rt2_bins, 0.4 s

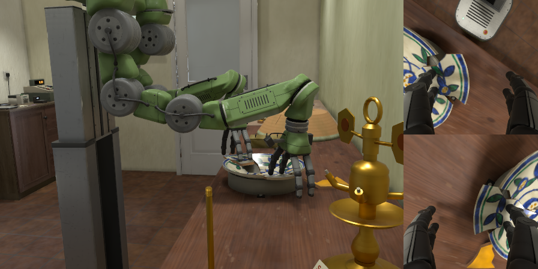R 535 -140 57, -9 12 -99, -47 87 15, 126, tips 19 -73 147, 18 73 147, -18 73 147, -18 -73 147. L 369 138 63, 4 -6 -100, -47 88 -7, 126, tips 19 73 147, 18 -73 147, -18 -73 146, -18 73 146. Base. Camera 456 -1171 392, -16 97 -19, 99 15 -3

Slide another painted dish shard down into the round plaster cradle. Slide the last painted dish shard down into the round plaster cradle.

0 130 125 123 127 128 126 12 128 128 128 128 128 128 128 128 128 128 128 128 123 128 123 129 129 146 14 128 128 128 128 128 128 128 128 128 128 128 128 128 128 128
